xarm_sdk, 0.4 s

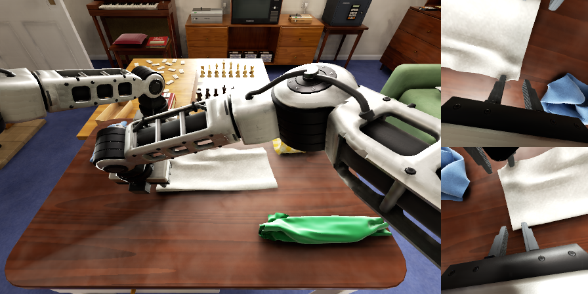R 412 164 846, 34 0 -94, 0 -100 0, 29. L 545 166 841, 0 0 -100, -3 100 0, 35. Base. Head 0 46. Camera 121 0 1275, 70 0 -72, 0 -100 0
right.set_servo_cartesian([411.7, 164.3, 846.2, 179.9, -20.0, 0.2])
right.set_gripper_position(223)
left.set_servo_cartesian([545.2, 166.5, 840.6, -179.8, -0.3, -178.1])
left.set_gripper_position(269)
base.move(0.0, 0.0, 0.0)
head.move(0.0, 45.8)

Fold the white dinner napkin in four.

right.set_servo_cartesian([415.1, 160.9, 830.7, 179.9, -19.9, 0.2])
left.set_servo_cartesian([544.9, 165.5, 824.5, -179.9, -0.3, -178.0])
base.move(-0.1, 0.0, 0.0)
